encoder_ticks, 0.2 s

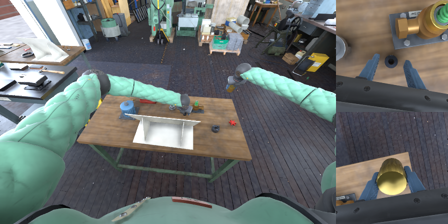R joints 63 59 -72 85 -120 68 -143, 901 -550 1026, 35 -13 -93, -16 -98 8, 53. L joints 79 9 -115 85 -122 50 63, 784 -177 880, 32 -19 -93, -51 -86 0, 54. Torso joints 880. Head -3 49. Camera 146 -11 1635, 65 -3 -76, -5 -100 0
2762,2719,1229,3011,680,2820,420,53,2951,2154,739,3018,663,2619,2759,54,880,2018,2602

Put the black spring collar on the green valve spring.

2763,2720,1229,3014,679,2821,421,42,2941,2151,737,3009,655,2614,2759,54,880,2018,2602
